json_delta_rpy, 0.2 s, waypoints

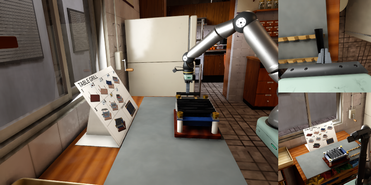R 459 -334 54, 0 0 -100, 0 -100 0, 2. Base. Camera 568 865 410, 17 -94 -29, -98 -17 -5

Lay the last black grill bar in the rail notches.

{"arm": {"position": {"x": -0.1, "y": 0.4, "z": 24.6}, "grip": 0.00}, "base": {"forward": -0.2, "left": 0.0, "turn_left": 0.0}}
